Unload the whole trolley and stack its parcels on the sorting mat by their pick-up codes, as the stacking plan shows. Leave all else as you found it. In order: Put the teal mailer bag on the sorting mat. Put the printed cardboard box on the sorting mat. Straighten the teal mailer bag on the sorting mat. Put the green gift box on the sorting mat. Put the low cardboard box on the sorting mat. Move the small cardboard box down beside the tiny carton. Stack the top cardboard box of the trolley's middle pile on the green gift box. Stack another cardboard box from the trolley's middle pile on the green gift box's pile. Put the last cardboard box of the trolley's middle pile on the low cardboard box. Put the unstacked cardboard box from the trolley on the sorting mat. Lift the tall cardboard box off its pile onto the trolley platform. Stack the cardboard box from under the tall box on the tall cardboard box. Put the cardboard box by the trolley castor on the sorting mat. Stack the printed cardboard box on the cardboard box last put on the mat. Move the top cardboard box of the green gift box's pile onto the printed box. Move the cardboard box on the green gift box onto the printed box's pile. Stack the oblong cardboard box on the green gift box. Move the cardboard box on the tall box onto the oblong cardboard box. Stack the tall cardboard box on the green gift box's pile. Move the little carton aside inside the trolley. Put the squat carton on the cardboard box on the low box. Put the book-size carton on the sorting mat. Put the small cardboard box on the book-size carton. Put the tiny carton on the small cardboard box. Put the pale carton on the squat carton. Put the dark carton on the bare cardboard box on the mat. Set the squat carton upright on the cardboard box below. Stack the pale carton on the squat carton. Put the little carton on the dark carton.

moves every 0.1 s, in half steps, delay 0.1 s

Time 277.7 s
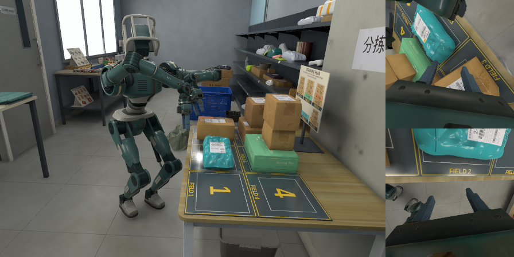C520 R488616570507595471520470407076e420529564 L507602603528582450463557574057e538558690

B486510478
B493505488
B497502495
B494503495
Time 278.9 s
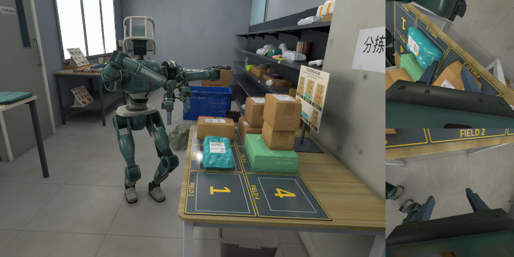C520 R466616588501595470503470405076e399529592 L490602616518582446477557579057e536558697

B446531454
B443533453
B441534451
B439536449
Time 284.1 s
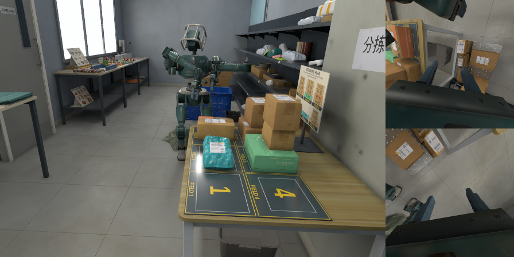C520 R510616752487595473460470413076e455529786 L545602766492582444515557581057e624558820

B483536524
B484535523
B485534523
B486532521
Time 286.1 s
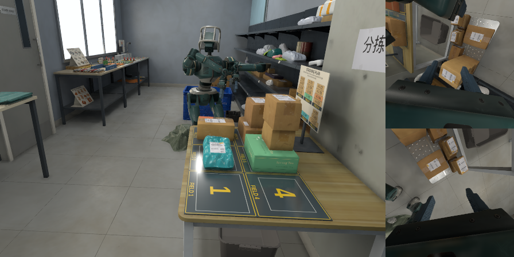C520 R562620776492595471474470408076e499532800 L594606796501582443502557582057e661561859

R500548500e503546499 L500548500e500544500
R500552500e503548499 L500552500e500546500
R500548500e501546498 L500548500e500546500
R500542500e500542500 L500542500e500544500
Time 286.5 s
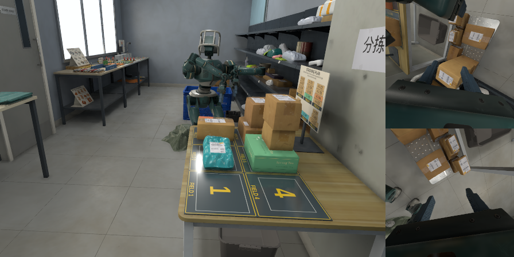C520 R562631776492595471474470408076e500545799 L594618796501582443502557582057e661573859

R500540500e500540500 L500540500e500542500
R500538500e500540500 L500538500e500538500
R500540500e500540500 L500540500e500540500
R500538500e500538500 L500538500e500538500
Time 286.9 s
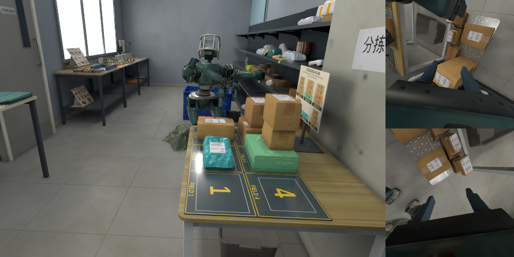C520 R562640776492595471474470408076e500554799 L594626796501582443502557582057e661582859

R500538500e500538500 L500536500e500538500
R500536500e500538500 L500536500e500538500
R500536500e500538500 L500538500e500538500
R500536500e500538500 L500538500e500538500
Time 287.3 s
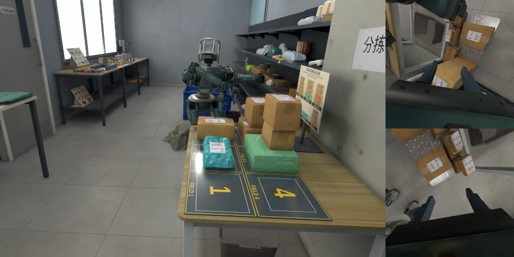C520 R562649776492595471474470408076e500562799 L594635796501582443502557582057e661591859

R500540500e500540500 L500540500e500540500
R500540500e500540500 L500538500e500538500
R500542500e500542500 L500542500e500540500
R500542500e500542500 L500542500e500542500
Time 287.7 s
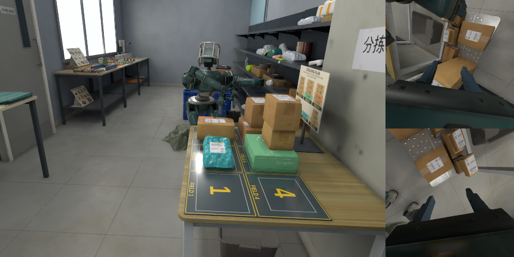C520 R562656776492595471474470408076e500568799 L594642796501582443502557582057e661597859

R500542500e500542500 L500542500e500542500
R500540500e500540500 L500540500e500542500
R500540500e500540500 L500540500e500540500
R500538500e500540500 L500538500e500540500
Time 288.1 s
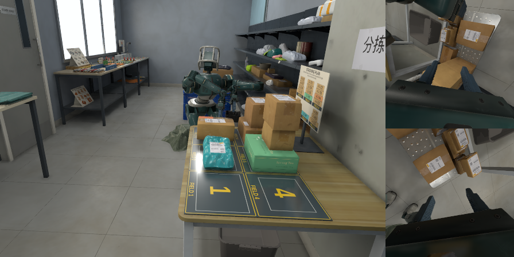C520 R562666776492595471474470408076e500580799 L594653796501582443502557582057e661608859

R500538500e500538500 L500538500e500538500
R500538500e500538500 L500538500e500538500
R500538500e500538500 L500538500e500538500
R500538500e500538500 L500538500e500538500
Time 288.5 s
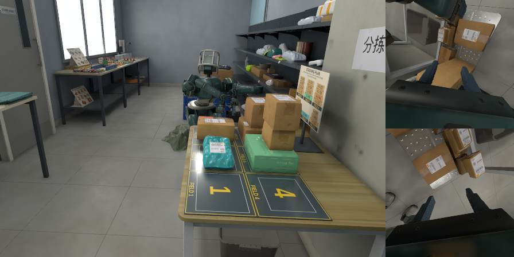C520 R562675776492595471474470408076e500588799 L594661796501582443502557582057e661617859

R500536500e499536502 L500536500e500536500
R500530500e496536503 L500530500e500536500
R500522500e496528503 L500522500e500528500
R500512500 L500512500
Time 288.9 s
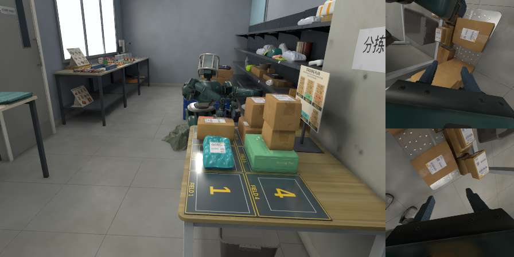C520 R562682776492595471475470408076e499596800 L594668796501582443502557582057e661624859

R500504500 L500504500
hold
hold
hold
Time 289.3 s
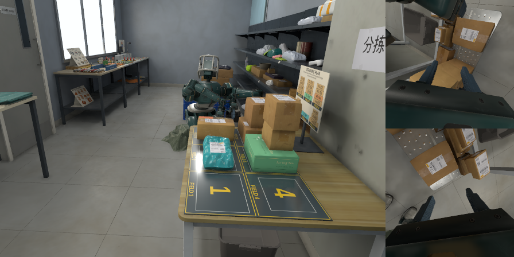C520 R562683776492595471474470408076e499596800 L594669796501582443502557582057e661625859

R496514500497498501493 L504516497
R493528501 L505534494
R487546500495496502500 L508556488
R481560502493494501493 L510572483
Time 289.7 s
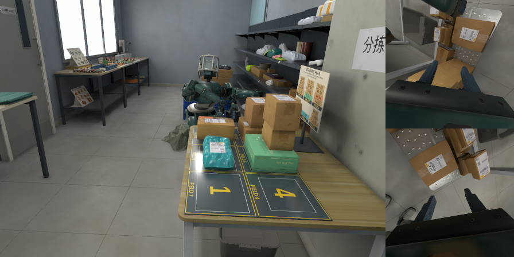C520 R561686776492595470475469408069e499597799 L594673795501582443502557582057e661627859

R479572503490492502500e497544483 L514588480
R475580501490492502494e489566477 L515598478
R475584501490492502500e481582475 L515602478
R475586501489490504500e479584479 L515604478
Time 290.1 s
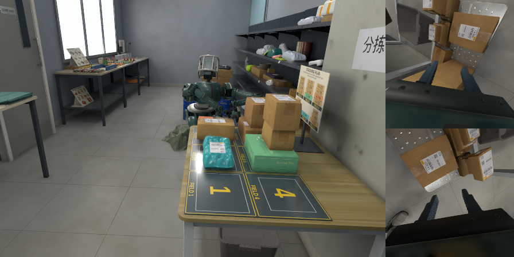C520 R556703776492592462481461410056e498611794 L597694790501582443501557582057e660638859

R475586501488490503500e481590484 L515604478
R477584502488492501500e479588488 L517602479
R475584501490492502500e481586498 L518604477e493526497
R475582501489490504500e479586501 L515602478e477546489
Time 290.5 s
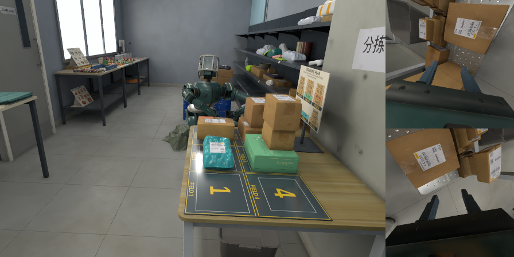C520 R550722777493589454488454412056e493631792 L601717785501582443501557582057e657647857

R475584501488490503500e474590508 L515600478499498497500
R477582502488492501500e478588514 L515600478
R479574503490492502500e478580518 L513590477500500500500
R481566502490492502500e484568519 L512582484
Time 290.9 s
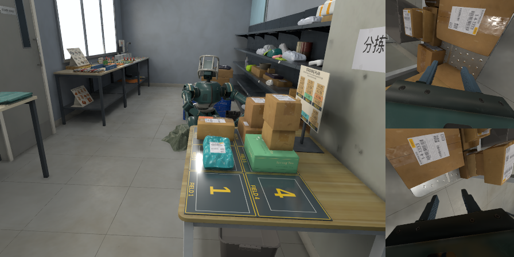C520 R545740777495584447495446416056e489649795 L604739780502582443501557582057e651659855

R487550500 L508560488
R491532500496496500500 L506538492
R496516500e495516506 L503516495
R497506501e494510504 L501506498
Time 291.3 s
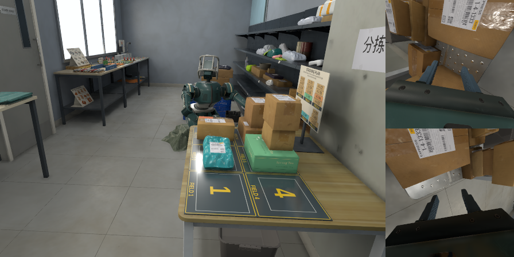C520 R542750777496582443499442418056e487656797 L606750777502582443501557582057e647663854

hold
hold
hold
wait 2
R502500501 L503498499
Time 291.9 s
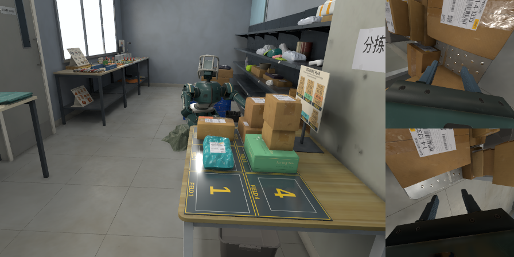C520 R542750778496582443499443418056e487657797 L606750777502582443501557582057e647664854

hold
hold
hold
R503510493 L500510496
R507524486 L499524488
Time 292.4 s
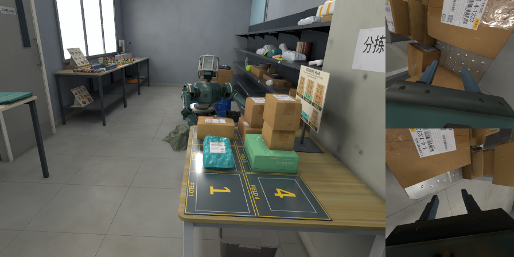C520 R542750777496582443499442418056e488657798 L606750777502582443501557582057e647664854

R512542479 L499542479
R514556476 L501554474
R514568476 L501570479
R512578479e526560537 L502578483
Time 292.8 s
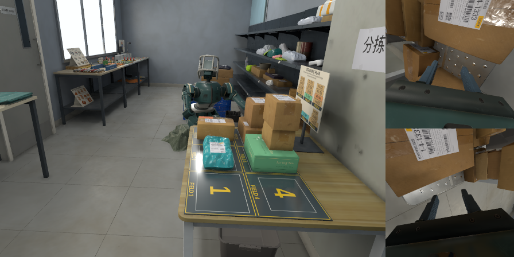C520 R545761772496582443499443418056e493665802 L606760772502582443501557582057e638670851

R506576487e522560542 L500576491
R502568496 L500568496
R501552498 L500552500
R503534499 L497534501
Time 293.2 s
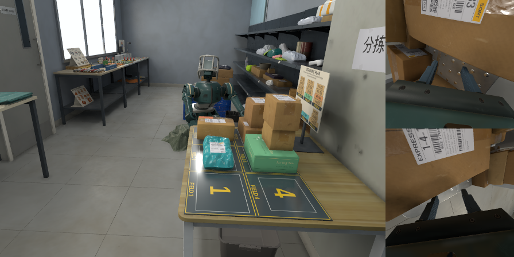C520 R546775770496582443499443418056e497674809 L606775770502582443501557582057e628677850

R512516499 L488518501
R521506501 L478506500
R526500501 L473500500
R533500500 L462500500
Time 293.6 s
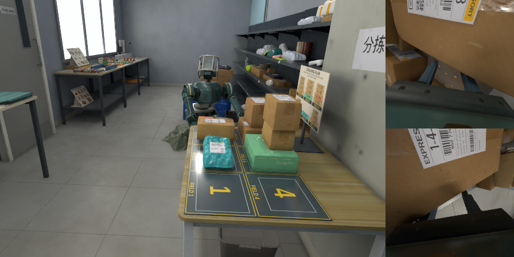C520 R547780770495582443500443418055e501678813 L605780770503582443502557582057e622680850

R538500500 L453500502
R541500502 L446500501
R540498508 L447500499
R540498510
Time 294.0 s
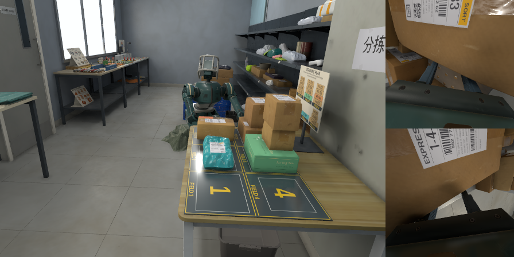C520 R548780769496582443502443418055e502678813 L605780770502582443505557582057e623680850

hold
hold
R535494510 L452496499
R535490510 L453492497
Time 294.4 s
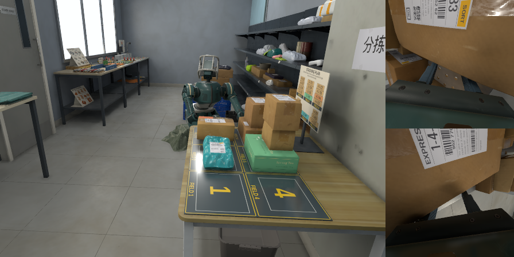C520 R549780769497582443503443418055e502678813 L604780770500582443507557582057e623680850

R533484509 L455486496
R533478509 L456482494
R534478512 L459482493
R534482512 L459484493
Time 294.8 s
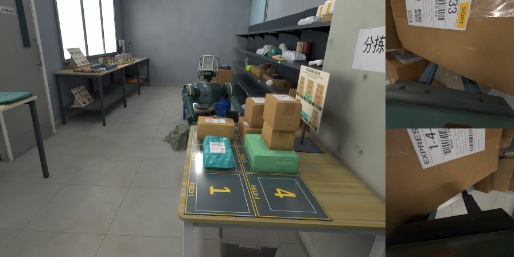C520 R548778769497582442503442418056e501677811 L604778771500582443507557582057e626679850

hold
hold
hold
R535478515 L459480493
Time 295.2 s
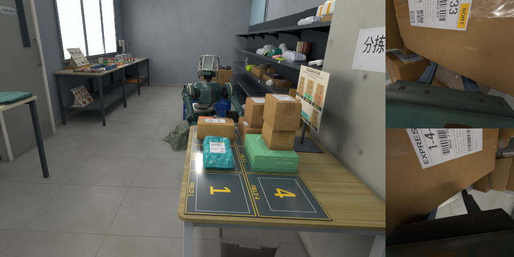C520 R548777768497581442503442419056e500677811 L604777771500582443507557582057e626679850

R533462514e513480486 L459466493
R532442513e505466476 L460446492
R532428513e496460471 L460432492
R531412510e491454469 L462416491e530462488
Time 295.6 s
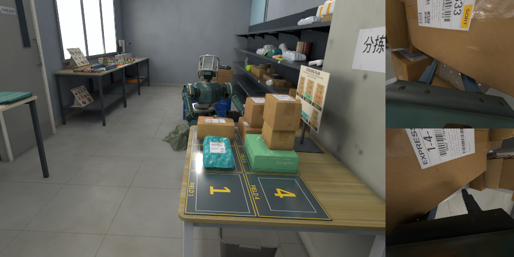C520 R548768769497581442503442418058e496670805 L604768771500582443507557582057e634673850

R531404510e491450469 L462406491e531456486
R531398510e492448470 L464402492e528456489
R529398509e494448475 L465402494e524458492
R529396509500508496507e495448478 L465400494e520460492
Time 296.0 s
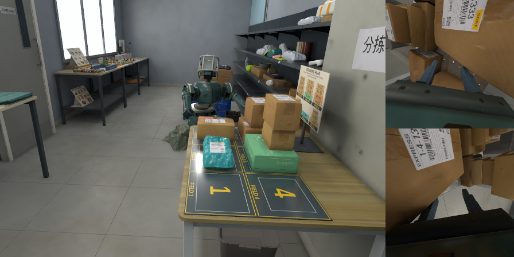C520 R548752769497582443503443418059e491661800 L604751770500582443507557582057e642665850

R527396509500508496500e496448480 L468400493e516460490
R529396509e497448483 L472402493e514460489
R515398505e492448485 L487404494500486500500e512456488
R496410500e480450486 L505412498e519456498
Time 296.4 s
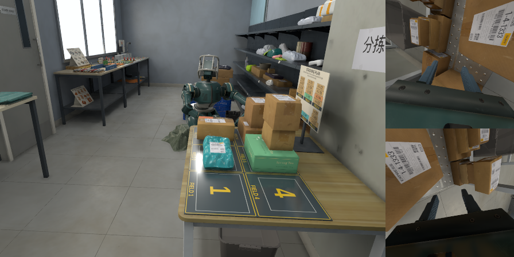C520 R552730770497582443500443418056e488650795 L600730770500582443503557582057e648655849

R496408500e481448489 L503408499e520454501
R496414503500504500500e486450491 L504412497500500500500
R499416506500506500500 L502414496500504500500
R499422515500514500500 L502422492500512500500
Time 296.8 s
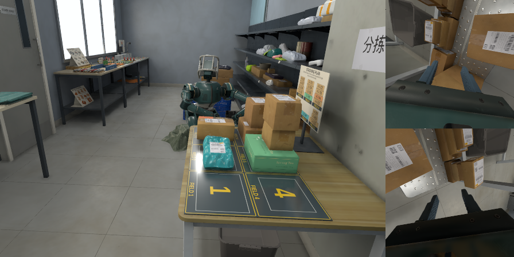C520 R551711771496582443498443418056e484639792 L600711770501582443502557582057e652645850

R500426522499520502500 L500426487500520500500
R503434530499526502500 L499434484500526500500
R504438538500534500500 L497438483500532500500
R507442541500536500500e544472501 L496440480500536500500
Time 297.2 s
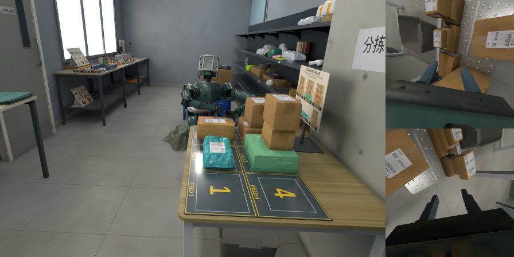C520 R552695776486582444484443420056e486632792 L600695767491582443516557580057e655636851

R510442540499536502500e554452504 L495442478500536500500e504480502
R511442541499538502500e557438510 L493442479500536500500e498476499
R515444538499538502500e557434514 L492444480500538500500e497472492
R516442536500536500500e555432520 L490440480500538500500
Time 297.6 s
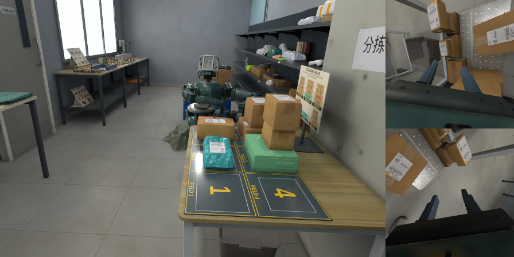C520 R554681786469582451460442429056e500619794 L598681762475582449540557572057e656628851

R518442536500536500500e550432524 L489444481502536501500
R521442535500538500500e548432530 L485442481499538502500
R525444532500536500500e548436534 L482444482499538502500
R523450526500532500500e542446533 L485450484500532500500
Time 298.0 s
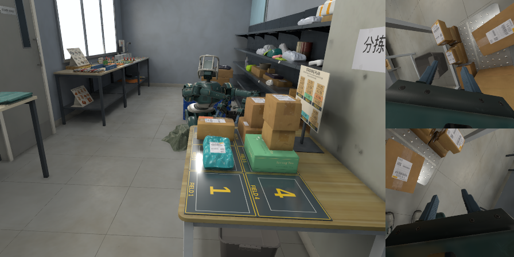C520 R558670793458582460444442441056e508608798 L596670759462582457556557560057e654626849

R522456524500530500500e535456533 L485456486500528500500
R516468517500522500500e525470526 L487468489500522500500
R513476511500514500500e518480518 L492478494500514500500
Re509490509 L495486497498508499500
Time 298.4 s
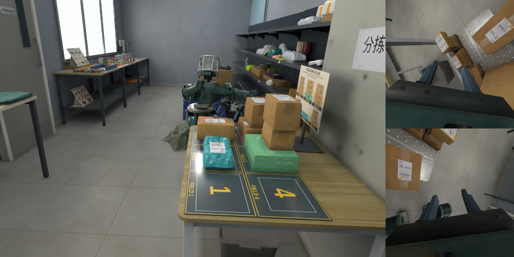C520 R563661798451582469433442453056e517597806 L593661756454582465567557548057e648624843

hold
L500500500500500500500
hold
R500498500 B500500501
B500500508
B500500521
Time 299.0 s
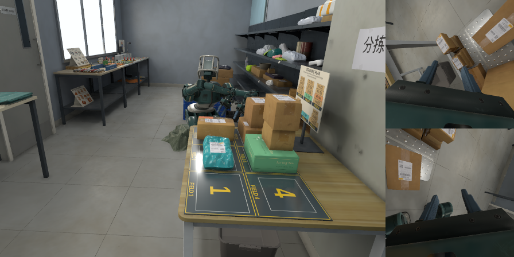C520 R563660798451582469433442454056e517596806 L592660756454582466567557547057e648624843

B500500535
B500500548
B500500559
B500500566
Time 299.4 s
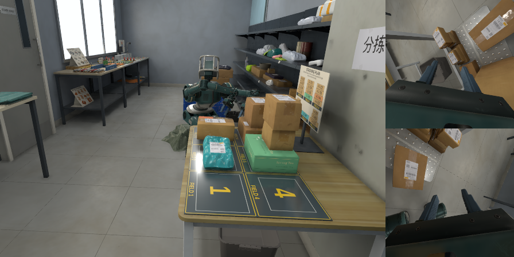C520 R573660801454582465438442447056e526596804 L606660762458582461562557553057e653624854

B500500570
B500500571
B500500571
B500500566
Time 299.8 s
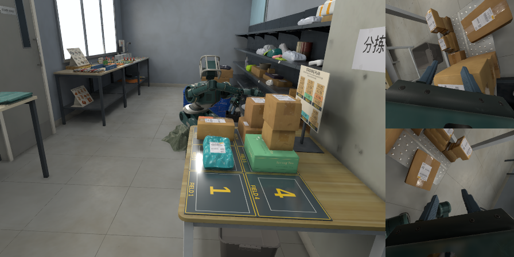C520 R594660812464582455452442434056e551596805 L636660782468582452548557566057e660624886

B500500556
B500500545
B500500532
B500500518
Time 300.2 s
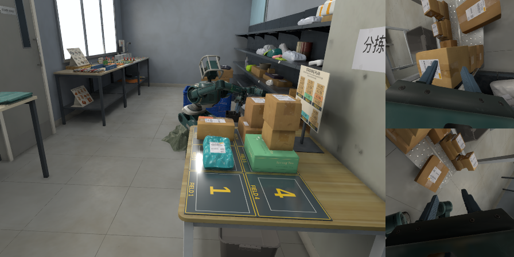C520 R607660823471582450463442427056e564596808 L653660799476582448537558573057e660624904

hold
hold
R499490497 L500490500 B500500500
R496484494502498501500e490480502 L496484503502498501500
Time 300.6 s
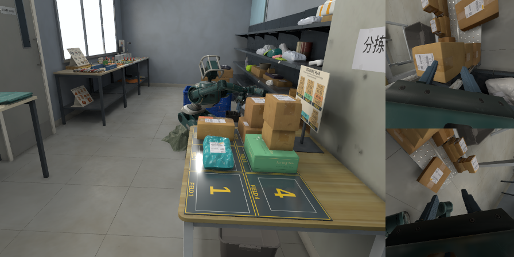C520 R608660824472582449464442426056e564596808 L655660802477582447536557574057e660623905

R491490487504492502500 L490490506504492502500
R485506475506486501500 L483506507506486501500
R476532462510480503500 L474532512510480503500
R470554452512476503500 L470554517512476503500
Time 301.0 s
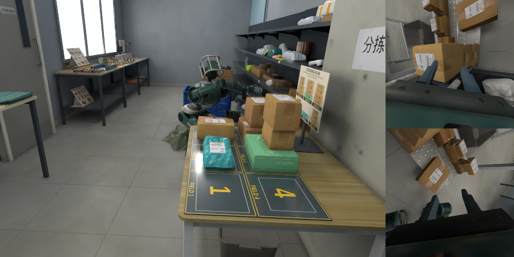C520 R607659821475583450469444423056e561594805 L653659803479583448531556577057e660622906

R466570446513472504500 L465570521514472502500
R463578442516470503500e453532437 L461578521514470502500e502504501
R465580443516470503500e448532442 L461580521514470502500e501504494
R465580443516472503500e448538446 L461580521514470502500e497510488
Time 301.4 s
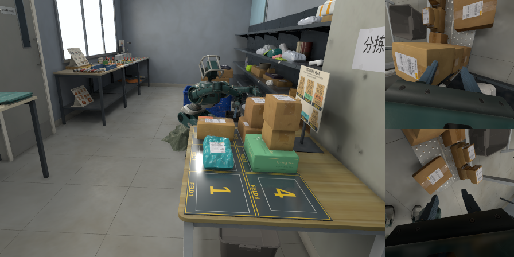C520 R599675808484588455490453412056e549601789 L644675808489588454510547588057e661624907

R463582442515472505500e446540450 L460582523515470505500e498516481
R463580442514470502500 L461580521515470505500
R464580445514470502500 L460580523514470502500
R464580445516470503500 L460582523514470502500
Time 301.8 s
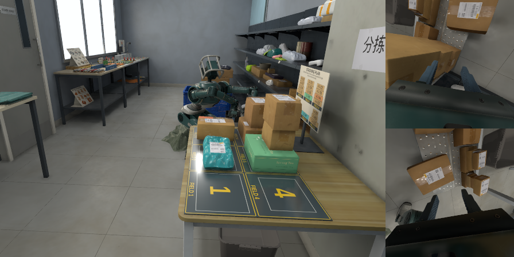C520 R591693795491592462512463408056e537611778 L636693812496593463488537592057e659628903

R464578445516470503500 L460580523515470505500
R463580442514470502500e443534475 L460580523515470505500
R463580442514470502500e446544478 L460580523514470502500e483530465
R466576446514470502500e439558479 L460580523514470502500
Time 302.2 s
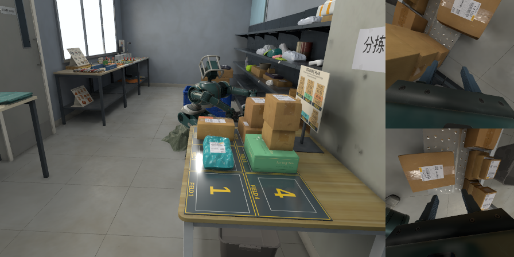C520 R583711782496596471534474410056e524620772 L627711817501596473467526591057e656635896

R462580444514470502500e440564482 L458580522516470503500
R464580445513470504500 L459580525516470503500
R465578443513470504500e461554497 L459580525514470502500
R465576443514470502500e462552500 L460578523514470502500
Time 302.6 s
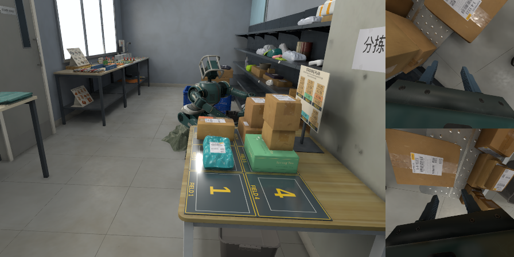C520 R575728770498598481554485417056e513633770 L618729823503599485446514583057e651645889

R462578444514470502500 L460578523513470504500
R462578444514470502500 L460578523513472504500
R465572448514474502500 L461572521514474502500
R472560457511476501500 L466562519513476502500
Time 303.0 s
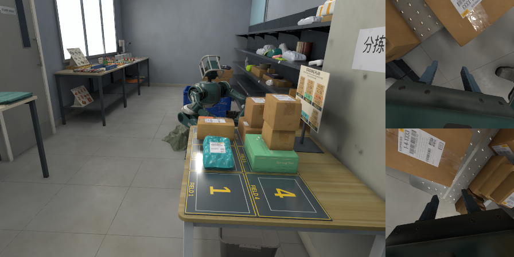C520 R566746758498600492571496430056e510643771 L610746827503600497429504570057e643657884

R480542468506482501500 L475544515508482502500
R486530478504488502500 L484530510504490502500
R494514488502492501500 L494514504502496501500
L497504501
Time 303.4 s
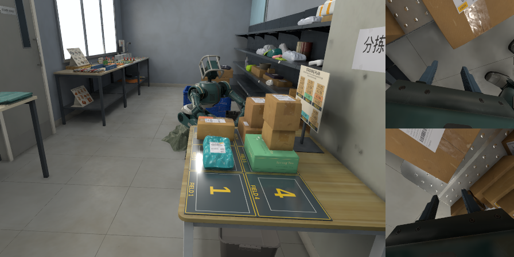C520 R562754752498600497579500438056e511648773 L605754830502600502421500561057e639662883

R500500500500500500500
hold
R500502500500500500492 L500502500500500500492
R499514502 L499514497
